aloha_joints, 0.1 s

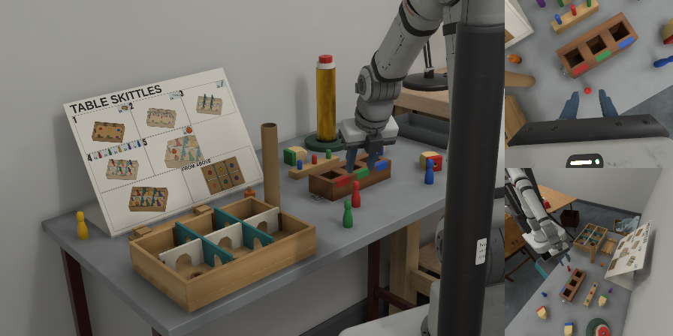R joints 8 7 128 1 21 0, 522 -66 103, 40 -5 -92, -16 -99 -1, 37. Torso joints 381. Camera -613 614 641, 87 -33 -38, -37 -93 -5
[0.144, 0.129, 2.228, 0.013, 0.371, 0.007, 0.34, 0.381]

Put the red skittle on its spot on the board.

[0.142, 0.136, 2.231, 0.001, 0.360, 0.019, 0.34, 0.381]
